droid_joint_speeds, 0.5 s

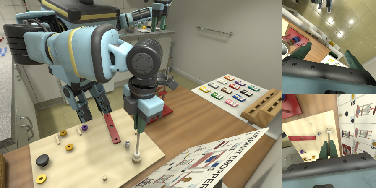R joints 115 39 -100 57 -82 92 -48, 601 -376 176, 0 -1 -100, 91 -42 0, 7. L joints 122 40 -70 105 113 -115 73, 390 190 349, 0 0 -100, 0 100 0, 110. Torso joints 490. Base. Camera 730 -638 488, -37 74 -56, 87 49 6

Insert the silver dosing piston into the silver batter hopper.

[0.26, -0.14, 0.09, -0.05, 0.06, 0.32, 0.11, 1.00, 0.00, 0.00, 0.00, 0.00, 0.00, 0.00, 0.00, 0.00, 0.000, 0.000, 0.000, 0.000]
